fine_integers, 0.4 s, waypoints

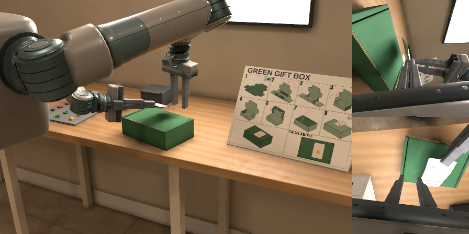R 679 -35 147, 7 9 -99, -6 99 9, 36. L 605 42 144, 91 -36 -20, 22 1 98, 0. Base. Camera -304 -971 633, 66 65 -37, 69 -72 -3
67938,-3506,14669,-797,30627,1338,3637,60547,4241,14426,14756,11013,7869,27,0,0,0

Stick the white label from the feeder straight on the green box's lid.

66978,3202,13157,-524,30534,42,3637,58794,3453,9516,14774,10850,7857,0,0,-1,-5
